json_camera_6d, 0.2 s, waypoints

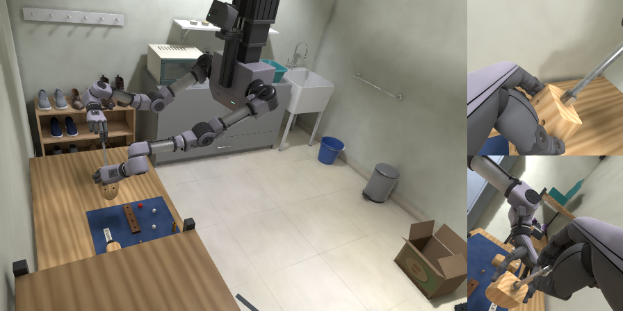R -583 -73 1448, 8 99 11, 50 5 -87, 15, tips 15 32 124, 22 62 125, 5 62 125, -11 40 66, -27 38 59. L -566 83 1456, -42 21 88, 89 -12 45, 73, tips 14 -5 124, 25 -92 128, 5 -93 126, -15 -91 121, -31 -61 109. Base. Camera 1200, 18 -82 -54
{"right": {"position": [-0.583, -0.073, 1.448], "rotation": [0.864, -0.123, 0.488, 0.496, 0.053, -0.866], "gripper": 0.015, "thumb": [0.015, 0.032, 0.124], "index": [0.022, 0.062, 0.125], "middle": [0.005, 0.062, 0.125], "ring": [-0.011, 0.040, 0.066], "little": [-0.027, 0.038, 0.059]}, "left": {"position": [-0.566, 0.083, 1.456], "rotation": [-0.202, -0.969, 0.139, 0.887, -0.121, 0.446], "gripper": 0.073, "thumb": [0.014, -0.005, 0.124], "index": [0.025, -0.092, 0.128], "middle": [0.005, -0.093, 0.126], "ring": [-0.015, -0.091, 0.121], "little": [-0.031, -0.061, 0.109]}, "base": [0.000, 0.000, 0.000]}

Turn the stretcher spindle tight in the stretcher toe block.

{"right": {"position": [-0.584, -0.075, 1.448], "rotation": [0.670, -0.139, 0.729, 0.738, 0.013, -0.675], "gripper": 0.016, "thumb": [0.015, 0.031, 0.125], "index": [0.022, 0.062, 0.125], "middle": [0.005, 0.062, 0.126], "ring": [-0.012, 0.040, 0.066], "little": [-0.027, 0.037, 0.059]}, "left": {"position": [-0.566, 0.082, 1.455], "rotation": [-0.210, -0.967, 0.144, 0.885, -0.126, 0.448], "gripper": 0.058, "thumb": [0.017, -0.041, 0.119], "index": [0.024, -0.080, 0.130], "middle": [0.005, -0.081, 0.125], "ring": [-0.015, -0.088, 0.122], "little": [-0.032, -0.062, 0.110]}, "base": [0.000, 0.000, -0.001]}
